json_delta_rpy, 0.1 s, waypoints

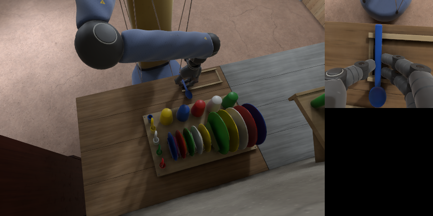R 517 -6 25, -8 -9 -99, 7 99 -9, 8, tips 0 -18 176, 15 13 178, -15 14 178. Base. Camera 983 -315 927, -37 14 -92, 33 94 1

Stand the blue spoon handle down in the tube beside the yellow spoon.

{"arm": {"position": {"x": 0.3, "y": -0.5, "z": 20.7}, "rotation": {"roll": 0.3, "pitch": -0.1, "yaw": 0.3}, "grip": 0.00, "thumb": {"thumb_x": 0.0, "thumb_y": 8.8, "thumb_z": -3.4}, "index": {"index_x": 0.0, "index_y": -7.1, "index_z": -2.9}, "middle": {"middle_x": 0.0, "middle_y": -6.0, "middle_z": -2.0}}}
